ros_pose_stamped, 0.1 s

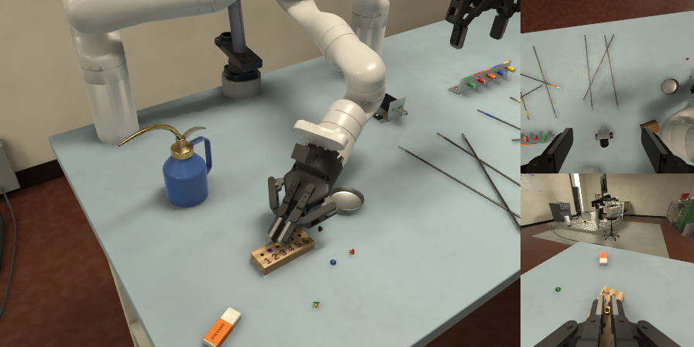R 532 -164 47, 45 -77 -45, -86 -50 0, 9. L 460 246 266, 0 0 -100, 0 -100 0, 85. Camera 992 -425 577, -71 34 -62, 44 90 0
right_pose: {position: {x: 0.5324, y: -0.1636, z: 0.0475}, orientation: {x: 0.738, y: -0.424, z: 0.456, w: 0.261}}
right_gripper: {position: 0.0086}
left_pose: {position: {x: 0.4598, y: 0.2460, z: 0.2664}, orientation: {x: -1.000, y: 0.000, z: 0.000, w: 0.000}}
left_gripper: {position: 0.0854}

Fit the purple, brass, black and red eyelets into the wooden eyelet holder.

right_pose: {position: {x: 0.5329, y: -0.1647, z: 0.0480}, orientation: {x: 0.754, y: -0.433, z: 0.429, w: 0.247}}
right_gripper: {position: 0.0064}
left_pose: {position: {x: 0.4598, y: 0.2461, z: 0.2665}, orientation: {x: -1.000, y: 0.000, z: 0.000, w: 0.000}}
